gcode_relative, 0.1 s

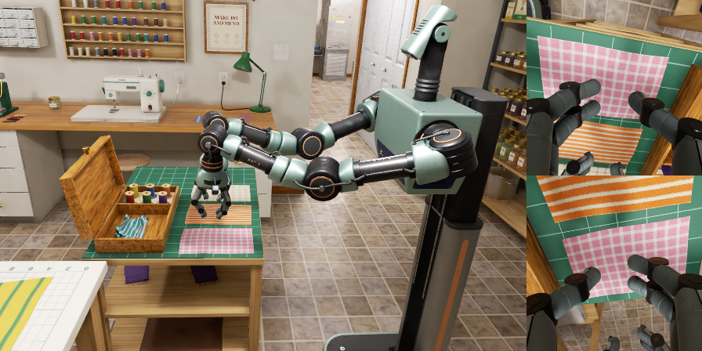R 669 -56 991, 3 7 -100, -99 13 -2, 26, tips 0 -22 146, 12 21 147, -12 21 147. L 669 57 990, 3 -7 -100, 99 11 3, 27, tips 0 23 146, 12 -21 147, -12 -21 147. Base. Camera 610 1148 1582, -8 -92 -40, -100 7 3

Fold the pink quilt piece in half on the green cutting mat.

T1 G91 G1 X-0.5 Y0.1 Z-2.8 A0.0 B0.0 C0.0 S29.7
T1 M100 (thumb) 0.0 -3.2 -0.3
T1 M100 (index) 0.0 2.7 -0.3
T1 M100 (middle) 0.0 2.7 -0.1
T2 G91 G1 X-0.6 Y-0.5 Z-2.8 A0.0 B0.0 C0.0 S30.6
T2 M100 (thumb) 0.0 2.8 -0.1
T2 M100 (index) 0.0 -2.7 -0.1
T2 M100 (middle) 0.0 -2.0 0.3
